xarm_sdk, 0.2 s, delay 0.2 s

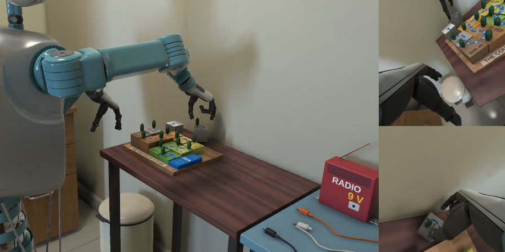R 702 -188 100, 14 11 -98, 61 -79 0, 39, tips 15 10 124, 15 84 125, 6 43 74. L 435 44 58, -17 0 -99, -99 0 17, 96, tips 15 12 123, 21 -106 124, 4 -106 125. Base. Camera -431 -1052 559, 73 60 -33, 64 -76 5
right.set_servo_cartesian([702.0, -188.3, 100.3, 179.9, -10.0, 37.7])
right.set_gripper_position(344)
right.move_thumb(14.9, 9.8, 124.4)
right.move_index(15.3, 83.9, 125.2)
right.move_middle(5.9, 43.4, 74.3)
left.set_servo_cartesian([435.4, 43.5, 58.1, 170.1, 0.0, -90.0])
left.set_gripper_position(850)
left.move_thumb(15.2, 12.0, 123.1)
left.move_index(21.2, -105.6, 124.2)
left.move_middle(4.1, -106.2, 125.3)
base.move(0.0, 0.0, 0.0)

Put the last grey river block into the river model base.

right.set_servo_cartesian([701.5, -188.0, 64.5, 179.8, -10.2, 37.9])
right.set_gripper_position(295)
right.move_thumb(14.9, 13.8, 124.4)
right.move_index(15.3, 78.9, 125.2)
right.move_middle(5.8, 43.5, 74.2)
left.set_servo_cartesian([435.4, 43.6, 58.1, 170.1, 0.0, -90.0])
base.move(0.1, 0.0, 0.0)
